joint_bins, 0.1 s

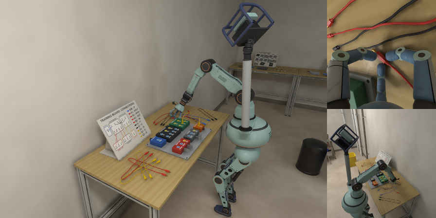R joints 6 46 102 83 28 49, 572 50 827, 37 42 -83, -55 -62 -56, 21, tips 0 -19 132, 16 9 132, -16 9 132. Torso joints 290. Base. Camera -272 1586 1661, 48 -78 -39, -85 -53 0

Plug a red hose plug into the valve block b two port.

128 128 128 127 128 129 22 128 128 128 128 128 128 128 128 128 128 128 128 128
